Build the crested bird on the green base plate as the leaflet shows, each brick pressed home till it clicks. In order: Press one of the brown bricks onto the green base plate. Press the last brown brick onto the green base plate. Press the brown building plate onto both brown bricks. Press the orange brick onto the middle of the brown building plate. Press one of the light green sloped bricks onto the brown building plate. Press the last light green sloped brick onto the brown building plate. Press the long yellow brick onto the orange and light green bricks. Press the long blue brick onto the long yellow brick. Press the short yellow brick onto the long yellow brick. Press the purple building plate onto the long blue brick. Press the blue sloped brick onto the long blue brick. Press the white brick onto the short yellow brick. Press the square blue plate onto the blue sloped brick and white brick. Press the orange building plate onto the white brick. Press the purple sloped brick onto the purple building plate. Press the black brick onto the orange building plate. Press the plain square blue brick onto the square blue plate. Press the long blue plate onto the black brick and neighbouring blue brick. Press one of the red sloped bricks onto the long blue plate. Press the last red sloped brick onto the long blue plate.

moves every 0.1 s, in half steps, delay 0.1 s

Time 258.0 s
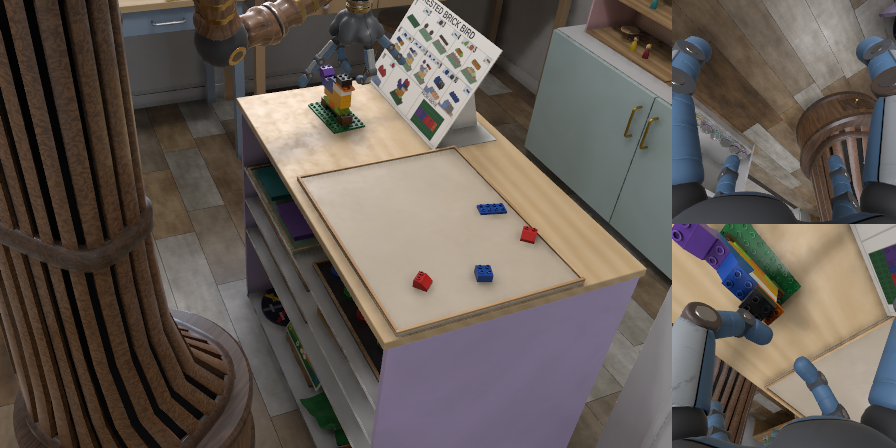C539 R523712663500600500550500414041t500470662i645500658m500531663r354500658e450659590 L330787698500600500586500551196t500610679i610500679m500390679r390500679e378663621

R553516385498478501500
R552518388498476501500
R552518388500476500500
R552518388500474500500
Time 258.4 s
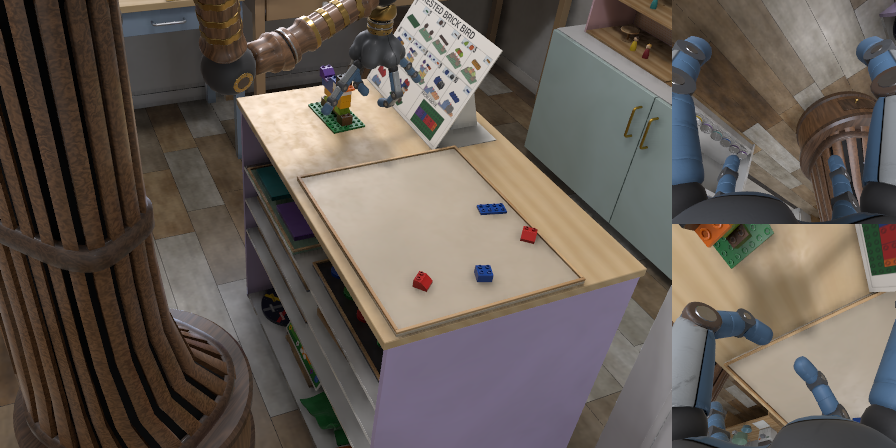C539 R534715639500600500565500424041t500470662i646500657m500531663r354500658e455665574 L330787697500600500586500551196t500610679i610500679m500390679r390500679e378663622

R550518389498472501500
R550518389498472501500
R550518389500472500500
R550516389500472500500
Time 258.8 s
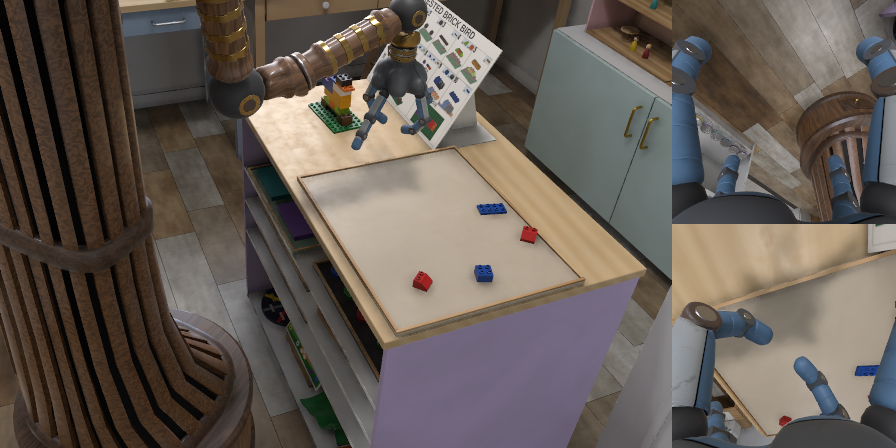C539 R546719614499600500579500439041t500470662i646500657m500531663r354500658e460669559 L330787697500600500586500551196t500610679i610500679m500390679r390500679e378663622

R550516389499472498500
R550518389499470498500
R550518389500470500500
R550518389500472500500
